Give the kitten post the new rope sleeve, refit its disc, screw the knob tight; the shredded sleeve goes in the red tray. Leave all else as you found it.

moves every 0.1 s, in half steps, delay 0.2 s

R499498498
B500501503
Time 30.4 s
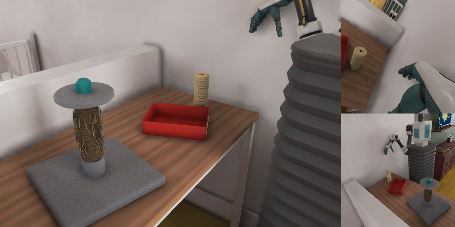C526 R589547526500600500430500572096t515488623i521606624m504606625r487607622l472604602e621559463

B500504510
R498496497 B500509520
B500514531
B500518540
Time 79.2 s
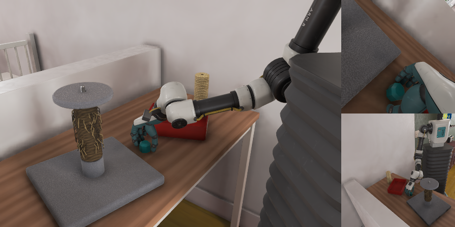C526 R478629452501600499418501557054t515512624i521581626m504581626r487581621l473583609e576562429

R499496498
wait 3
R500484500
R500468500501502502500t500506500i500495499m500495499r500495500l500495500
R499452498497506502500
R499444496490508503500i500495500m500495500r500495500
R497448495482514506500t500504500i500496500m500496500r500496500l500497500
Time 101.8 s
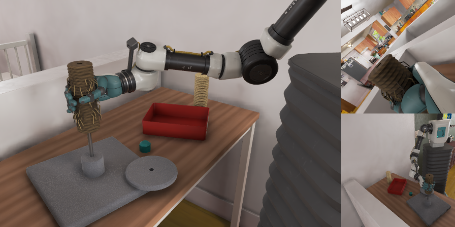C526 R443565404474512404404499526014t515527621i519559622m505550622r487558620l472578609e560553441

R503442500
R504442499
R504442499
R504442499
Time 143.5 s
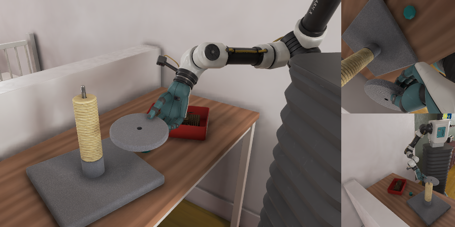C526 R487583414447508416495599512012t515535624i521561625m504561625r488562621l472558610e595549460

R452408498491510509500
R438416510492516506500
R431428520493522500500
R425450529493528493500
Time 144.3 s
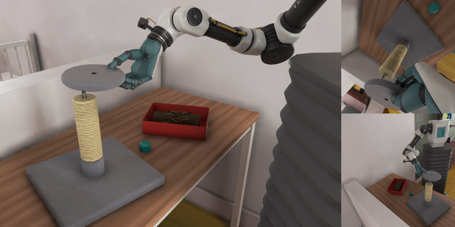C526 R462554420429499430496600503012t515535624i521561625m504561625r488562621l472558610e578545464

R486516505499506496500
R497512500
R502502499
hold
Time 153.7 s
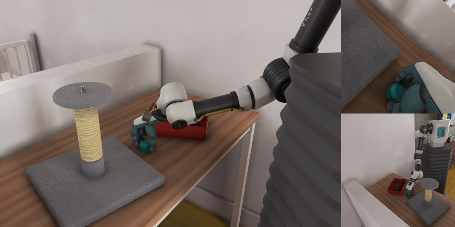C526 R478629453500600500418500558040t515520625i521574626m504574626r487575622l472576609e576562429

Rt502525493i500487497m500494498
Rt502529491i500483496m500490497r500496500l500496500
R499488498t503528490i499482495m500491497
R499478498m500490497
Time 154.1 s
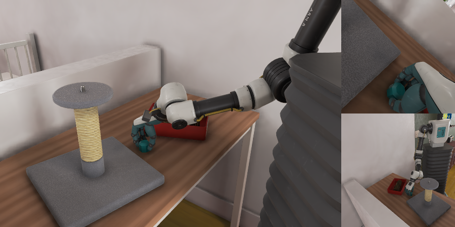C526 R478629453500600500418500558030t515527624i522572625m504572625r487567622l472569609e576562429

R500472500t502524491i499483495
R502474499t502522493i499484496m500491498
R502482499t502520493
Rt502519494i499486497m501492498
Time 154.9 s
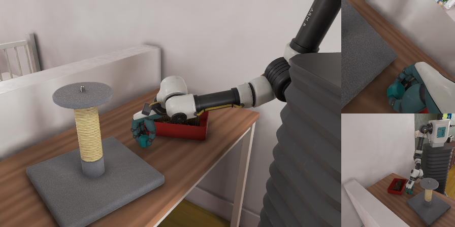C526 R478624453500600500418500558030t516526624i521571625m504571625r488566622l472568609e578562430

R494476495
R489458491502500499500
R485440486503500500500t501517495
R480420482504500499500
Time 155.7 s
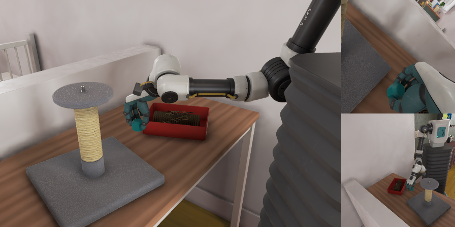C526 R473604449501600503418499558030t515526624i522571625m504571625r488566622l472568609e574561429

R475390476m500493498
R474390474503500500500i499487497
R473392473
R471394467
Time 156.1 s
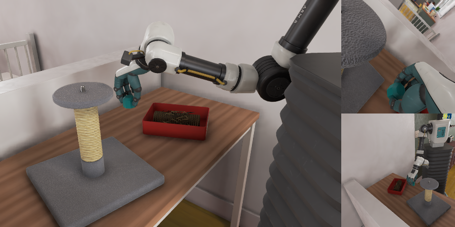C526 R468582444500600505419497558030t515526624i521571625m504571625r488566622l472568609e566560426

R469396461502500499500
R462406451
R456420438499498498500
R449440426496496498500
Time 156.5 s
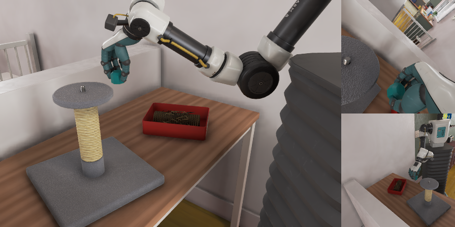C526 R462561438500600506419497558030t515526624i521571625m504571625r488566622l472568609e552555418

R445462416494494499500t502518495i499488497
R451484417494494502500
R456496425494496502500
R469508446496496501500
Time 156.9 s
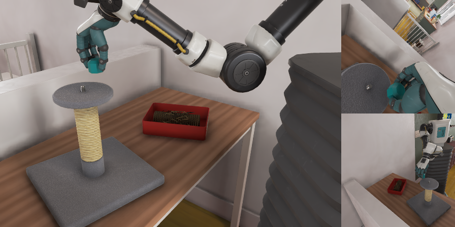C526 R450551422501600503417500556030t515526624i521571625m504571625r488566622l472568609e538546404

R483516470
R496518488
hold
R503500498498500501500
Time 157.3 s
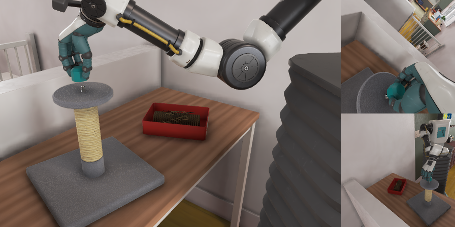C526 R444554413501600501416501554030t515526624i521571625m504571625r488566622l472568609e535542397

hold
R503496498
hold
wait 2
R504494499
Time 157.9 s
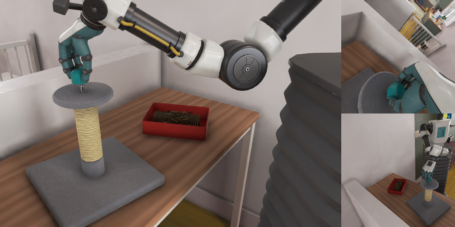C526 R444554412501600500416501554030t515526624i521571625m504571625r488566622l472568609e536542397

hold
hold
R503496498
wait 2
R503498498
R506500498501500502500
R508500497
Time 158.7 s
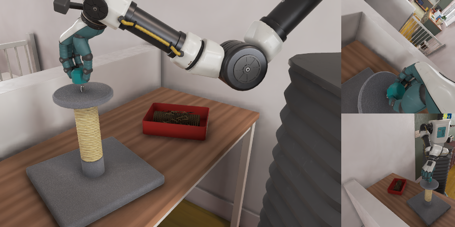C526 R445554413501600500416501554030t515526624i521571625m504571625r488566622l472568609e536542397

R508500497
R505500497
R503502498t500518495
R502502499
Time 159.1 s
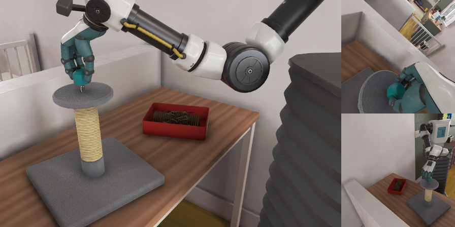C526 R446555412500600500416500554030t515526624i521571625m504571625r488566622l472568609e537543396

R502504499
R502504499
R503506498
R503506498
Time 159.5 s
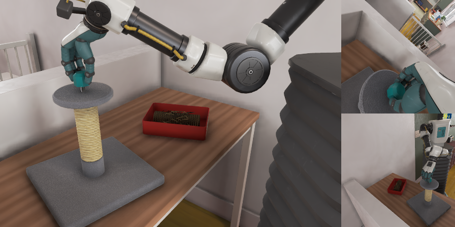C526 R446556412500600500416500554030t515526624i521571625m504571625r488566622l472568609e537544397

R503506498t502519494i500487497m501493497
R503510498t502523493i500485496m501492497
R503514498t503526492i499483496m501491497
R503514498t503530489i499481495m500489497
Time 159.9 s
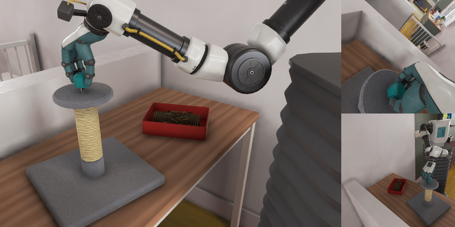C526 R446557412500600500416499554030t514526624i521571625m504571625r488566622l472568609e538544397

R502516499499504498500t504531488
R502516499499526498500t504531488i499479494m500487496r500498500l500498500
R503516498500554497500t504530489
R502516496500584497500t504528490i499479494
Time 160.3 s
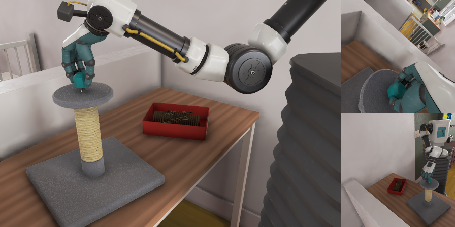C526 R446557413499600500418499557029t514527623i521571625m504571625r488566622l472568609e538544397

R501516494499604498500
R501516494499610498500t504526491i499481495m501488496
R504516495500606497500t504524492i499482495
R505516497500594497500t504523493i499483496m501489497
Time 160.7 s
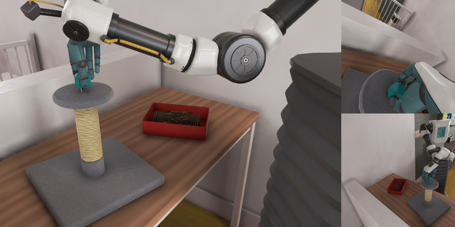C526 R445557413499600500465500594029t514527623i521571625m504572625r488565622l472566609e532537392

R503516498500578497500
R503510498500550497500
R506492498502522499500t501522493i499485496
R508488497t500521493i500486496m501491497
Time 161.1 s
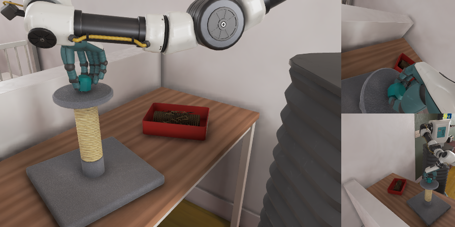C526 R445559412500600500525500597029t517526624i521570625m504570625r488565622l472566609e520520391

R508490497t499515496i500490497m501493498
Rt499513497i500491498
Rt499516496i499490498
Rt499519494i499489497
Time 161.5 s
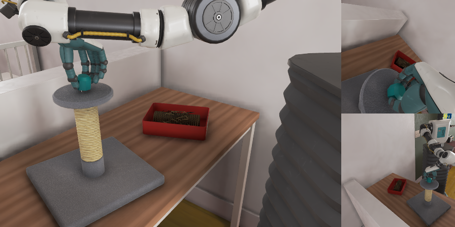C526 R446558412500600500530500595030t517526624i521570625m505570625r488565622l472566609e518517391

R503492498t500522494i499488497m500492498
R503484498m500492497
R503476498i499487497m500491497
R504474499t499516496i499490498m500493498
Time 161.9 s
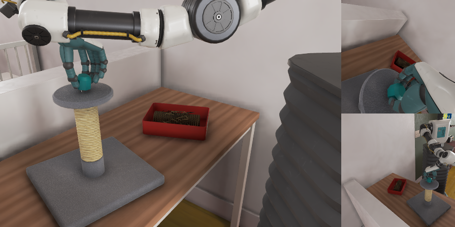C526 R445558412500600500530500595029t516526624i521569625m504570625r488565622l472566609e518517391

R503478498500492500500t499513497i499491498
R502486499500472500500i499492498
R502494499500450500500t500512497m501494498
R503498498500428500500i499493498
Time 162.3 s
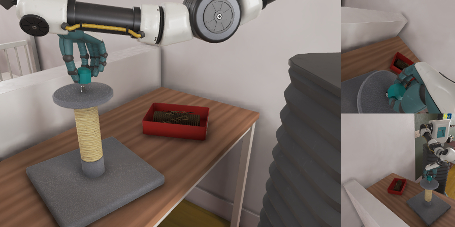C526 R446553412500600500526500597030t515525624i521569625m504570625r488565622l472566609e518517391

R503496498500414500500t501514497i500492498
R504496499500410500500t501517496i500491498m501493498
R503496498500414500500t502521494i499489497m500492497
R502498499503428500500t502520494i499489497
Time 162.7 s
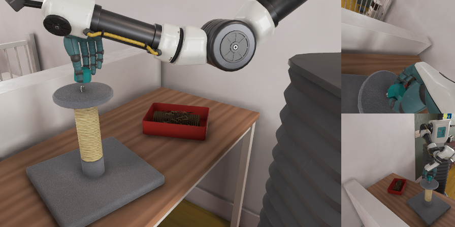C526 R446553412500600500474500597030t515525624i521569625m504570625r488565622l472566609e527530391

R502496499503448500500
R502496499500474500500
Rt501518495i499490498
R503498498500500500500t500513497i499492498m501494498
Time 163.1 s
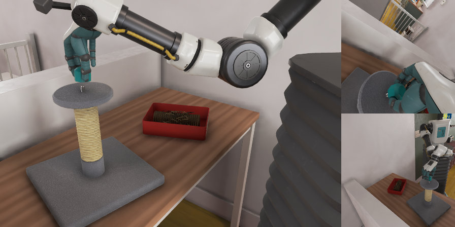C526 R446553412500600501433499575029t515526624i521569625m504570625r488565622l472566609e534540393

hold
Ri500492498
R502498499
R500502497
R500506497
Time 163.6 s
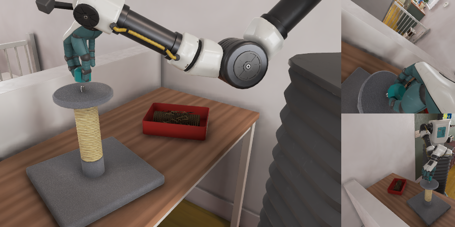C526 R446554412500600501433500574030t515525624i521569625m504570625r488565622l472566609e535540393

R500506497
R502504499
hold
R503502498
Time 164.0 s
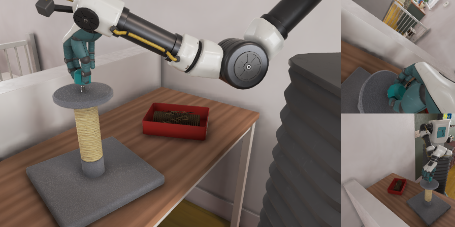C526 R445555412500600500433500574030t515525624i521569625m504570625r488565622l472566609e535540393

R503502498
R503504498
R502504499
R502506499
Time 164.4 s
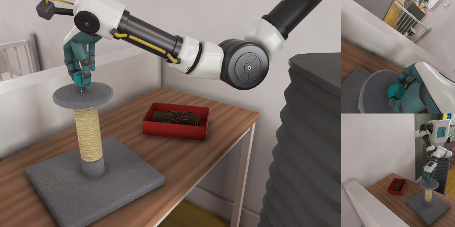C526 R445556412500600500433500574030t515525624i521569625m504570625r488565622l472566609e535541393

R502506499
R503506498
R503506498
R502504499
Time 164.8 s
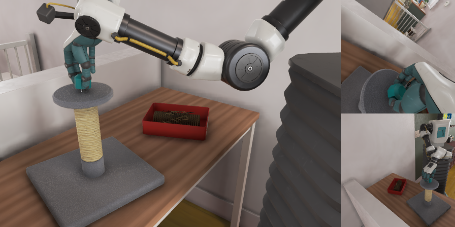C526 R445558412500600500433500574030t515525624i521569625m504570625r488565622l472566609e536541393

R503502500t501517496i499491498
R503500500500518500500t501520494i499489497m500493498
R504500499500540500500t502523493i499488497
R504500499500562500500
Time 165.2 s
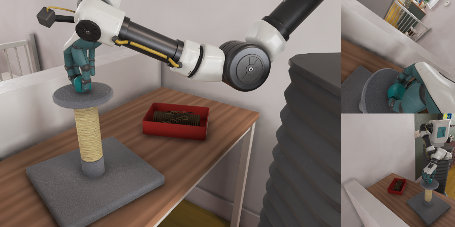C526 R445559412500600500433500574030t515525624i521569625m504570624r488565622l472566609e536542394

R504500499500580500500m501492498
R504500499500590500500t501522493
R504500499500592500500
R506500498500580500500
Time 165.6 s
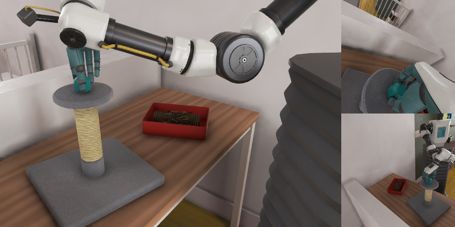C526 R445559412500600500467500594029t516526624i521569625m504570624r488565622l472566609e530535391

R506500498500564500500
R506494498499540498500
R508490497
R507488495
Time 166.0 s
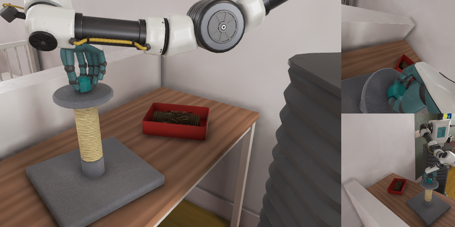C526 R445560413500600501523499597029t516526624i521569625m505570625r488565622l472566609e520520391

Rt500521494m500492498
hold
Rt499520494
Rt499519495i499488497m500493498
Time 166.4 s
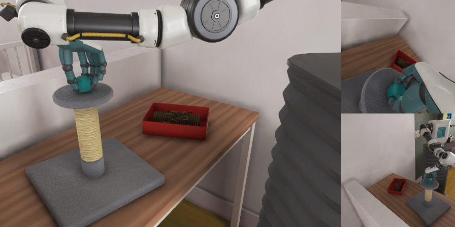C526 R445559413501600500530500595030t516526624i521569625m505570625r488565622l472566609e518516392

Rt499518495i499489497
R506490498t499517495
R506490501t499511497i499493498m500496499
R504490499500498503500t500502500i500499500m500499500
R506490498501492502500t500499500i500502500m500502500r500502500l500502500
R506490498500482500500t500497500i500504500m500504500r500504500l500504500
R503494498500464500500t499492499i500508500m500509500r500512500l500512500
R502496499500438500500t498491499i500508500m500506500r500512500l500513500
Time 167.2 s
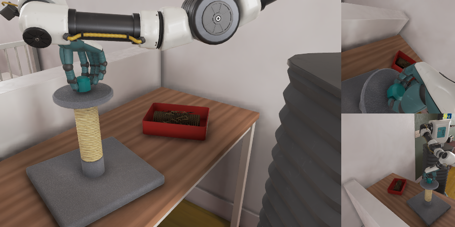C526 R445559413500600500526500597034t517523625i521571625m504571625r488565622l472567609e519519391

R502498499500414500500t498494500i500504500l500509500
R502496499500400500500t499498500
R503496498500392500500t500501500
R503496498500390500500
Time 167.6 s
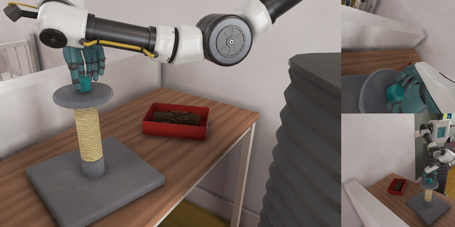C526 R445559413500600500487500599049t515515624i521578625m504578625r487577622l472580610e526530391

R503498500500390500500
R503496500501390502500
R502496499501390502500
R502496499500390500500
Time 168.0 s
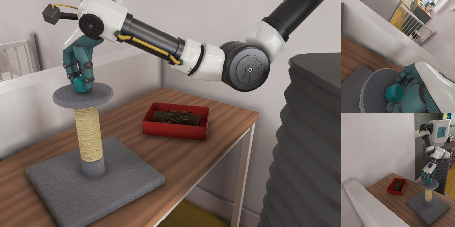C526 R445559413501600499421501562048t515515624i521578625m504578625r487578622l472580610e537543396

R502498499499390498500
R502496499497390500500
R503496498497390500500
R503496498499390498500
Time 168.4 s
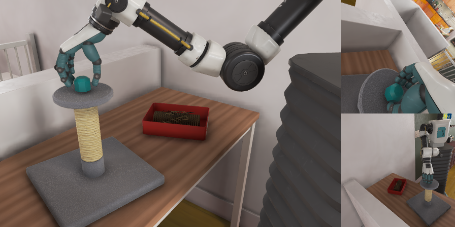C526 R445559413500600501401500487048t515515624i521578625m504578625r487578622l472580610e539547412

R503496498499390498500
R502494499499390498500
R502494499499398498500t500508500i500492500m500492500r500491500l500493500
R503494498497412500500t500507500i500497500m500499500r500494500l500494500
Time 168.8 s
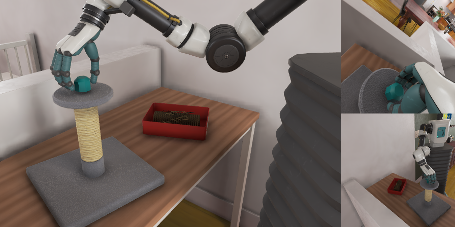C526 R445559413500600501439501420048t515515624i521578625m504578625r487578622l472580610e531538425

R503496498498426501500t500501500i500498500m500499500r500498500l501499500
R504496499500442500500t500503500i500495500m500496500r500495500l501496500
R506494498500458500500i500495500m500496500
R506494498500476500500i500495500m500495500l500497500
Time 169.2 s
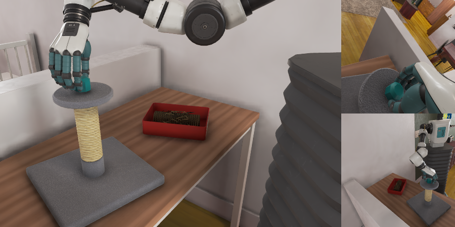C526 R445559413500600500505500400040t515520624i521574625m504575625r487573622l472576610e516518422

R504496499501488502500t500499500i500500499m500495500l500496500
Rt500512497i500492498m500497499r500497500l500495500
R504496499500506500500t502530491i499482495m500494498r500498500
R503496500502526499500t504538486i499478494m500492497
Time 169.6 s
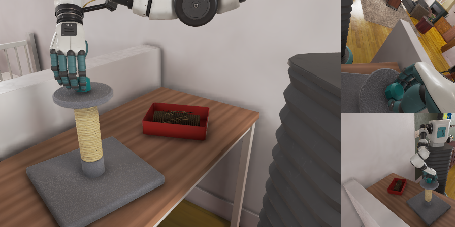C526 R445559413500600499520499402034t515522624i521571626m504570625r488567622l473572610e514512421

R502494499500548500500t503530490i499481495
R503494498501566502500i499479494r500498500l500499500
R502496496501580502500t504525491i499480494
R502496496500590500500t503521493i499482495m500494498
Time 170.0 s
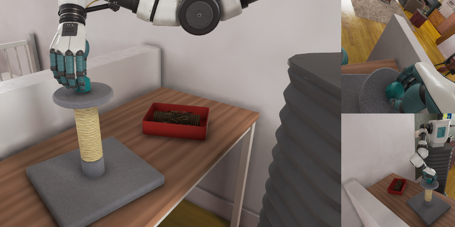C526 R445559413500600500504500400029t515526624i521571625m504569625r488566622l473567610e518520423

R502496496500598500500t503520494i499483496
R502496496500602500500t503522493
R501496494500604500500t503524492i499483495
R499496496501606502500
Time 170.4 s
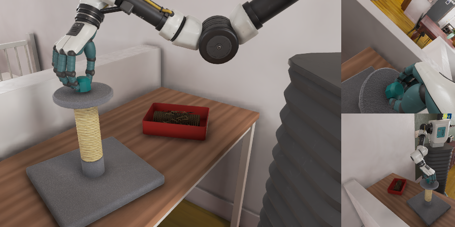C526 R445559413500600500445500417029t515525624i521571625m504568625r488564622l473566610e530537426

R499494496503606500500t504524493i500484496
R499494496502604499500m501496499
R499494496502604499500
R499494496502604499500
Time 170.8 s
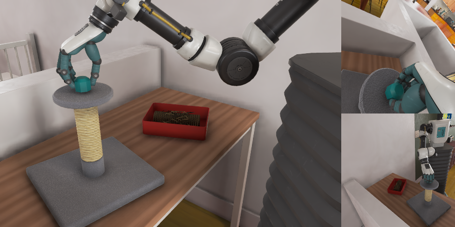C526 R446559413500600499401500486029t514524624i521570625m504567624r488564622l473566610e540547410

R499494496502606499500t505523494i498486497
R499494496502606499500t506522494i498487497m500497499
R498494497502606499500t506521494
R498494497502604499500t506519495i499488497
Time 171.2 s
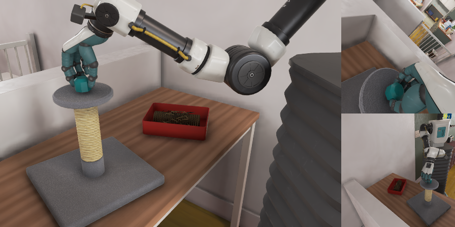C526 R446559413500600499413500549030t513524624i522569625m504568625r488564622l473566610e539545399

R498494497502606499500m500498499
R498494497502600499500t506518495
R498494497502586499500t507518495
R499494498500564497500t507519495
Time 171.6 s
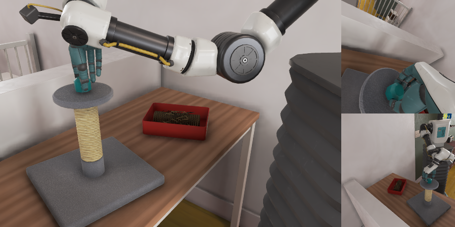C526 R446559413499600499470501595030t513524624i521569626m504568625r488564622l473566610e530535392

R500494500500534497500t508522494i499486496m501496499
Rt508523494i499485496m501495499
Rt508523493
hold
